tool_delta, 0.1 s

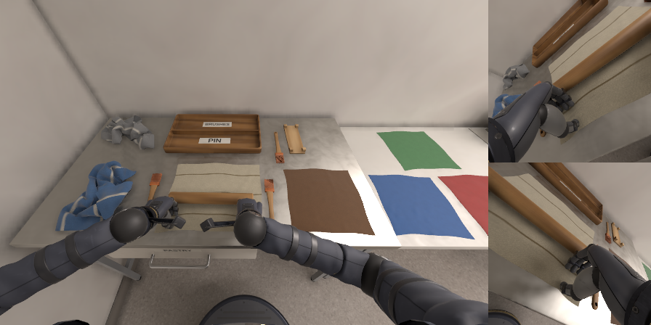R -2 603 272, 0 100 0, 0 0 100, 28, tips 15 25 124, 21 68 125, 4 67 125, -12 69 121, -28 70 109. L -242 603 280, 0 100 0, 0 0 -100, 28, tips 15 -25 124, 21 -68 125, 4 -68 125, -12 -68 122, -27 -70 109. Base. Head 0 49. Camera 1478, 0 75 66, 100 0 0

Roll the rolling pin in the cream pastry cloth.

R500503502500500500493t500503500i500495500m500495500r500496500l500494500 L500497503500500500492t500497500i500505500m500505500r500505500l500505500 B500500500
